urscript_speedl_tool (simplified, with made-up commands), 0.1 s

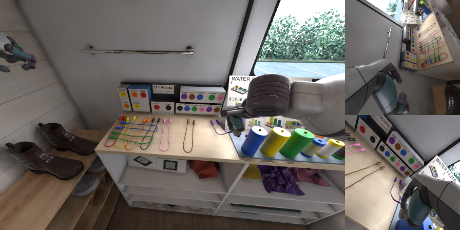R 267 351 371, 21 98 -3, 8 1 100, 0, tips 24 50 134, 28 67 135, 9 56 78. L -555 108 430, -25 86 44, -86 1 -51, 16, tips 24 -33 133, 26 -84 135, 9 -54 93. Base. Head 0 35. Camera 455, 0 58 81, 100 0 0

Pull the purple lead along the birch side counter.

right: speedl(in_tool([-0.019, 0.121, -0.131, -0.09, 0.00, 0.00]), a=5)
right: rq_move(255)
right: set_thumb([0.000, 0.000, 0.000])
right: set_index([0.000, 0.000, 0.000])
right: set_middle([0.000, 0.000, 0.000])
left: speedl(in_tool([0.000, 0.000, 0.000, 0.00, 0.00, 0.00]), a=5)
left: rq_move(221)
left: set_thumb([0.000, 0.000, 0.000])
left: set_index([0.000, 0.000, 0.000])
left: set_middle([0.000, 0.000, 0.000])
set_base([0.000, 0.000, 0.00])
set_head([0.00, 0.00])
